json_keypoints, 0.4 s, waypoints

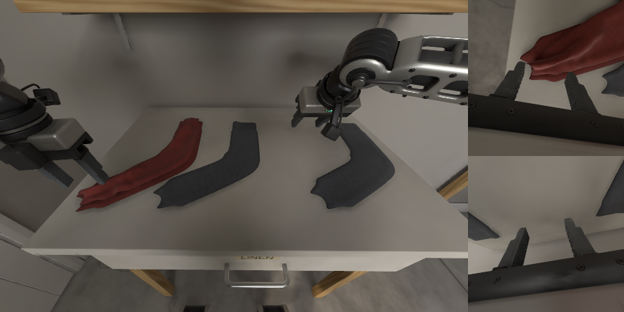R 521 -197 879, 57 -1 -82, 1 100 0, 55. L 343 298 855, 6 -4 -100, 7 -100 5, 61. Base. Head 0 41. Camera 124 0 1106, 75 0 -66, 0 -100 0
{"right": {"points": [452.5, -196.1, 977.0, 521.1, -234.3, 878.9, 521.5, -159.5, 878.5]}, "left": {"points": [335.8, 303.5, 974.7, 345.9, 258.2, 856.9, 340.2, 338.7, 853.2]}, "base": [0.0, 0.0, 0.000], "head": [-0.001, 0.720]}

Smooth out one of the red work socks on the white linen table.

{"right": {"points": [452.5, -196.1, 977.1, 521.1, -234.3, 879.0, 521.6, -159.6, 878.7]}, "left": {"points": [335.6, 305.2, 971.1, 354.0, 262.6, 853.3, 328.6, 339.1, 849.3]}}
